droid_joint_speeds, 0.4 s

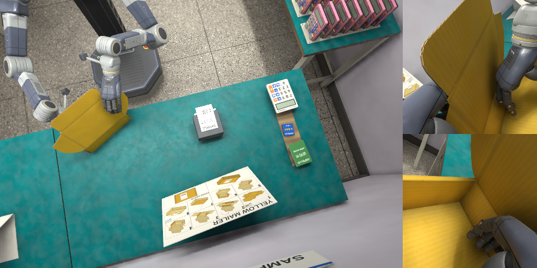R joints 19 65 -53 55 73 -74 -43, 624 -67 816, 1 1 -100, 41 91 1, 73, tips 15 5 125, 25 96 126, 4 90 126, -13 90 122, -27 91 108. L joints 17 57 -41 95 31 -87 20, 583 59 940, 18 -9 -98, -92 34 -20, 71, tips 15 -4 124, 22 -90 126, 4 -90 125, -13 -90 122, -27 -90 109. Torso joints 464. Base. Camera 1004 340 1937, -19 4 -98, 25 97 0

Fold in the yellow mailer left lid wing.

[0.27, 0.24, 0.10, 0.39, 0.07, -0.29, 0.42, 0.27, 0.000, -0.005, 0.000, -0.008, -0.022, 0.000, 0.000, 0.000, 0.000, 0.000, 0.000, 0.000, 0.000, 0.000, 0.000, 0.04, 0.06, 0.04, -0.35, 0.55, 0.06, -0.74, 0.27, 0.000, 0.000, 0.000, -0.003, -0.007, -0.001, 0.000, -0.003, 0.000, 0.000, 0.000, 0.000, 0.000, 0.000, 0.000, 0.002, 0.000, 0.000, 0.003]
